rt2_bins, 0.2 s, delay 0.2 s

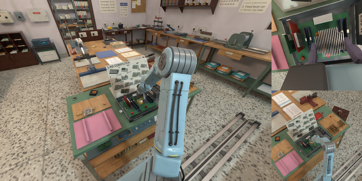R 556 -220 125, 53 -2 -85, -2 -100 1, 61. Base. Camera 14 139 666, 67 -41 -62, -52 -85 0

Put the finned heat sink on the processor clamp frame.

0 128 128 124 128 128 128 71 128 128 128
